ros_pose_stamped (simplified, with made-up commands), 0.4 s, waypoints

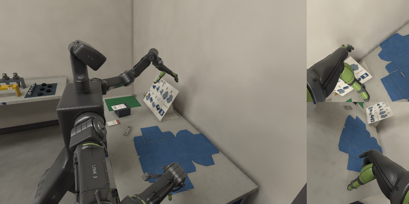R 348 -301 903, 11 -4 -99, 30 95 -1, 72, tips 15 -12 123, 15 105 124, 6 44 75, -10 40 66, -21 39 60. L 535 247 1178, 0 0 -100, -100 0 0, 96, tips 15 36 106, 21 -130 107, 4 -130 108, -13 -131 105, -30 -123 86. Base. Camera 96 -727 1569, 30 84 -45, 95 -31 5
right_pose: {position: {x: 0.3483, y: -0.3009, z: 0.9031}, orientation: {x: 0.154, y: 0.986, z: -0.012, w: 0.056}}
right_gripper: {position: 0.0719}
right_thumb: {thumb_x: 0.0151, thumb_y: -0.0123, thumb_z: 0.1230}
right_index: {index_x: 0.0150, index_y: 0.1054, index_z: 0.1237}
right_middle: {middle_x: 0.0060, middle_y: 0.0438, middle_z: 0.0747}
right_ring: {ring_x: -0.0101, ring_y: 0.0404, ring_z: 0.0661}
right_little: {little_x: -0.0215, little_y: 0.0389, little_z: 0.0598}
left_pose: {position: {x: 0.5354, y: 0.2474, z: 1.1782}, orientation: {x: 0.707, y: -0.707, z: -0.001, w: 0.000}}
left_gripper: {position: 0.0960}
left_thumb: {thumb_x: 0.0153, thumb_y: 0.0364, thumb_z: 0.1061}
left_index: {index_x: 0.0211, index_y: -0.1299, index_z: 0.1070}
left_middle: {middle_x: 0.0039, middle_y: -0.1304, middle_z: 0.1085}
left_ring: {ring_x: -0.0127, ring_y: -0.1310, ring_z: 0.1048}
left_little: {little_x: -0.0300, little_y: -0.1231, little_z: 0.0858}
base: {forward: 0.0000, left: 0.0000, turn_left: 0.000}

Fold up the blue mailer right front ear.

right_pose: {position: {x: 0.3382, y: -0.2992, z: 0.9029}, orientation: {x: 0.156, y: 0.987, z: -0.011, w: 0.032}}
right_thumb: {thumb_x: 0.0149, thumb_y: -0.0119, thumb_z: 0.1231}
right_index: {index_x: 0.0149, index_y: 0.1057, index_z: 0.1242}
right_middle: {middle_x: 0.0060, middle_y: 0.0437, middle_z: 0.0746}
right_ring: {ring_x: -0.0101, ring_y: 0.0406, ring_z: 0.0661}
right_little: {little_x: -0.0209, little_y: 0.0388, little_z: 0.0602}
left_pose: {position: {x: 0.5354, y: 0.2475, z: 1.1782}, orientation: {x: 0.707, y: -0.707, z: 0.000, w: 0.000}}
left_thumb: {thumb_x: 0.0146, thumb_y: 0.0359, thumb_z: 0.1067}
left_index: {index_x: 0.0210, index_y: -0.1300, index_z: 0.1069}
left_middle: {middle_x: 0.0039, middle_y: -0.1299, middle_z: 0.1086}
left_ring: {ring_x: -0.0126, ring_y: -0.1311, ring_z: 0.1047}
left_little: {little_x: -0.0305, little_y: -0.1245, little_z: 0.0838}
base: {forward: -0.0001, left: 0.0001, turn_left: 0.000}
